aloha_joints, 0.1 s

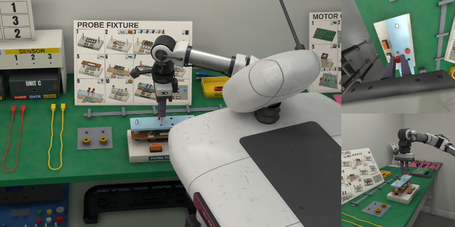R joints 54 110 -76 106 -67 97 -19, 691 30 149, 0 0 -100, 97 -26 0, 15. Torso joints 506. Camera -642 568 1205, 74 -32 -60, -37 -93 3
[0.935, 1.918, -1.332, 1.855, -1.167, 1.685, -0.324, 0.13, 0.506]

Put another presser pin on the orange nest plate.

[0.938, 1.916, -1.334, 1.861, -1.169, 1.682, -0.322, 0.10, 0.506]
